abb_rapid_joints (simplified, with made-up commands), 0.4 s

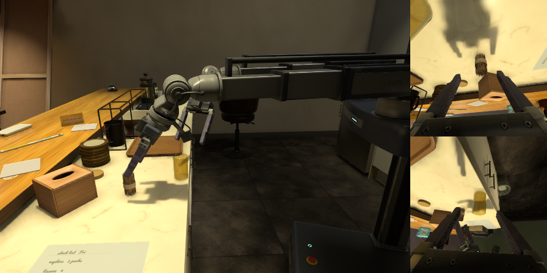R joints -31 135 167 33 -65 -58, 679 345 108, 11 65 -76, -99 16 0, 80. L joints 29 147 138 10 -60 -20, 774 526 86, 52 11 -85, -20 98 0, 80. Torso joints 620. Camera 413 1062 378, 27 -91 -33, -96 -28 -1
T_ROB_R: MoveAbsJ [-30.8,134.6,167.1,33.5,-64.9,-57.8], v10, fine, tool0;
T_ROB_R: g_MoveTo 80.0;
T_ROB_L: MoveAbsJ [28.8,146.9,137.7,10.3,-59.6,-20.0], v10, fine, tool0;
T_ROB_L: g_MoveTo 80.0;
Set_torso [619.7];

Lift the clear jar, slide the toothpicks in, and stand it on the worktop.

T_ROB_R: MoveAbsJ [-30.9,134.7,167.2,33.4,-64.9,-57.7], v10, fine, tool0;
T_ROB_L: MoveAbsJ [28.6,152.0,142.7,9.4,-61.5,-19.4], v60, fine, tool0;
T_ROB_L: g_MoveTo 55.0;
